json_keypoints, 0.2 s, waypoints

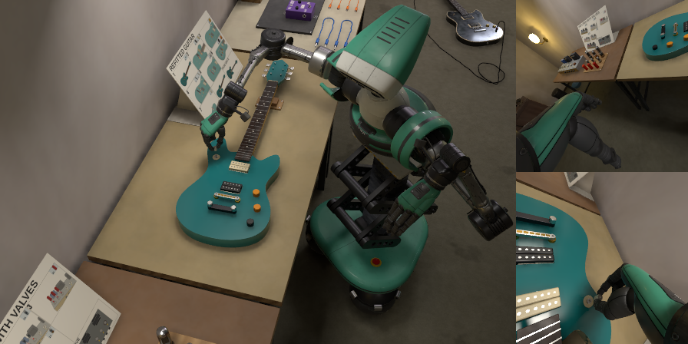R 604 -253 99, 0 -2 -100, 100 1 -1, 1, tips 15 36 124, 16 58 126, 7 45 64, -10 42 57, -22 42 52. L 337 416 258, 0 0 -100, -100 0 0, 96, tips 15 12 123, 21 -106 124, 4 -106 125, -13 -107 122, -28 -104 102. Base. Camera 1082 996 1400, -31 -60 -74, -87 49 -3
{"right": {"points": [604.6, -251.5, 219.1, 593.6, -253.6, 99.2, 614.5, -253.3, 99.1], "thumb": [15.3, 35.6, 124.2], "index": [15.9, 58.0, 125.6], "middle": [6.5, 45.1, 64.1], "ring": [-10.4, 41.9, 57.0], "little": [-21.8, 41.7, 52.1]}, "left": {"points": [337.0, 415.6, 378.3, 279.0, 415.5, 258.3, 395.0, 415.5, 258.2], "thumb": [15.0, 12.0, 123.1], "index": [21.1, -105.7, 124.2], "middle": [4.0, -106.2, 125.3], "ring": [-12.5, -106.9, 121.5], "little": [-28.2, -104.4, 102.2]}, "base": [0.0, 0.0, 0.000]}

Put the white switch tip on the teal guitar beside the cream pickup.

{"right": {"points": [605.1, -251.0, 210.2, 594.4, -253.1, 90.2, 614.4, -252.8, 90.1], "thumb": [16.1, 42.8, 122.2], "index": [16.9, 50.8, 123.4], "middle": [6.5, 45.0, 63.9], "ring": [-10.6, 42.1, 56.8], "little": [-21.5, 41.7, 52.1]}, "left": {"points": [337.1, 415.6, 378.2, 279.0, 415.5, 258.2, 395.0, 415.5, 258.1]}, "base": [0.0, -0.1, 0.000]}
